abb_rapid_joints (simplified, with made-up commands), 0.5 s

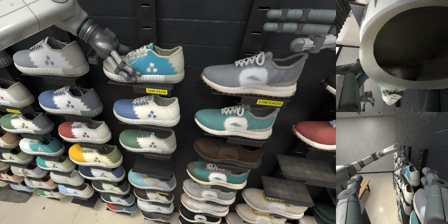R joints 48 41 -1 124 123 -71 75, 415 -124 1537, 2 100 -7, 100 -2 0, 126, tips 0 -75 146, 12 74 147, -12 74 147. L joints 109 62 -88 101 134 -70 -134, 550 203 1376, 11 -73 -67, 99 13 2, 77, tips 0 52 145, 12 -43 146, -12 -40 146. Torso joints 420. Camera 81 16 1612, 75 14 -64, 18 -98 0
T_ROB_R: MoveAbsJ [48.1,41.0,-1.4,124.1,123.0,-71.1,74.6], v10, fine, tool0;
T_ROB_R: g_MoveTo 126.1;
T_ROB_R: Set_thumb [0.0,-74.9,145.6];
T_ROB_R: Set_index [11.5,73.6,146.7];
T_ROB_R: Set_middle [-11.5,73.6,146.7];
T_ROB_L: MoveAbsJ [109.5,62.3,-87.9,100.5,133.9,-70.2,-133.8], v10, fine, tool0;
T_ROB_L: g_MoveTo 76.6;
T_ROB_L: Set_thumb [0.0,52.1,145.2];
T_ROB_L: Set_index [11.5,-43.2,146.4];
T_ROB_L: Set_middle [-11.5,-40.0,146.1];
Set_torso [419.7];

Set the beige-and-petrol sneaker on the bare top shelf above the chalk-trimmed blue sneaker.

T_ROB_R: MoveAbsJ [48.2,41.0,-1.3,124.1,123.0,-71.1,74.6], v10, fine, tool0;
T_ROB_L: MoveAbsJ [109.6,62.5,-87.9,101.1,133.2,-70.0,-133.6], v10, fine, tool0;
T_ROB_L: g_MoveTo 85.3;
T_ROB_L: Set_thumb [0.0,57.4,144.9];
T_ROB_L: Set_index [11.5,-49.3,146.3];
T_ROB_L: Set_middle [-11.5,-46.6,146.1];
